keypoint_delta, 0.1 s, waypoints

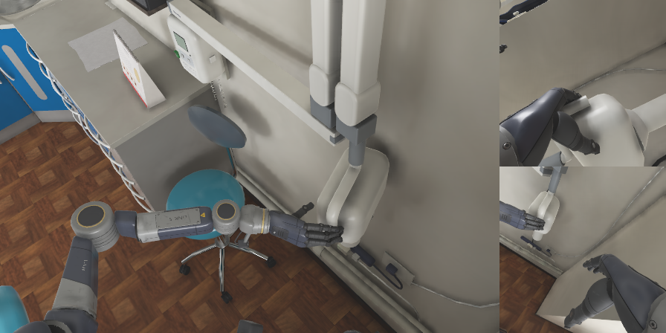R 39 690 136, 0 100 0, 78 0 62, 96, tips 15 -12 123, 21 106 124, 4 106 125, -13 107 122, -28 104 102. L 47 863 501, 81 26 53, -54 0 84, 94, tips 16 3 125, 21 -110 123, 4 -102 125, -13 -103 121, -27 -105 101. Camera 1979, -12 78 62, 99 15 0

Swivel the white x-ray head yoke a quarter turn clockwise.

R499500503501501500500501500 L491501518502499493491499522t500500500i500505503m500503500r500503501l499501500
